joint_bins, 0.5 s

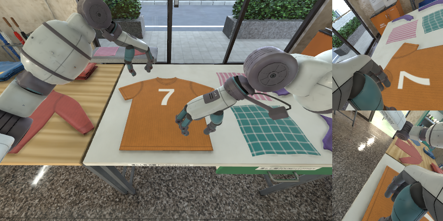R joints 117 64 -83 136 100 -57 -20, 488 -103 904, 1 0 -100, 4 100 0, 50, tips 22 23 153, 30 93 155, 6 93 154. L joints 95 38 -43 99 76 -84 -9, 785 120 955, -1 0 -100, -54 84 1, 50, tips 21 -23 153, 30 -93 155, 6 -94 154. Torso joints 326. Base. Head 0 48. Camera 245 0 1274, 67 0 -74, 0 -100 0

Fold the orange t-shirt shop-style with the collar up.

122 127 125 127 123 130 124 107 128 128 128 128 128 128 128 128 128 143 87 116 78 137 126 77 108 128 128 128 128 128 128 128 128 128 128 128 128 128 128 128
